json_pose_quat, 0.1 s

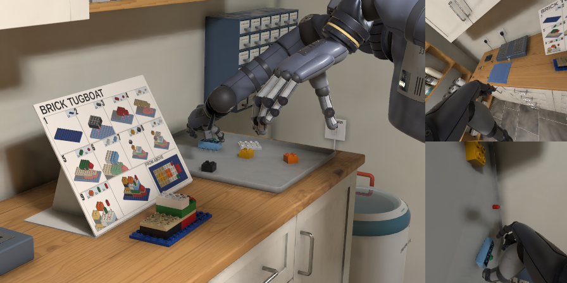R 403 -687 43, -43 -57 -71, 80 -60 0, 49, tips 15 3 124, 15 90 125, 7 44 75, -10 40 66, -21 39 60. L 460 283 328, 0 0 -100, -100 0 0, 96, tips 15 12 123, 21 -106 124, 4 -106 125, -13 -107 122, -28 -104 102. Camera 800 1292 589, -20 -94 -27, -98 20 2
{"right": {"position": [0.403, -0.687, 0.043], "rotation": [0.171, 0.825, 0.415, -0.344], "gripper": 0.049, "thumb": [0.015, 0.003, 0.124], "index": [0.015, 0.090, 0.125], "middle": [0.007, 0.044, 0.075], "ring": [-0.010, 0.040, 0.066], "little": [-0.021, 0.039, 0.060]}, "left": {"position": [0.460, 0.283, 0.328], "rotation": [0.000, -0.707, 0.707, 0.000], "gripper": 0.096, "thumb": [0.015, 0.012, 0.123], "index": [0.021, -0.106, 0.124], "middle": [0.004, -0.106, 0.125], "ring": [-0.013, -0.107, 0.122], "little": [-0.028, -0.104, 0.102]}}

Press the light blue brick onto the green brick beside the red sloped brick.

{"right": {"position": [0.394, -0.699, 0.026], "rotation": [0.171, 0.825, 0.415, -0.343]}, "left": {"position": [0.461, 0.282, 0.328]}}
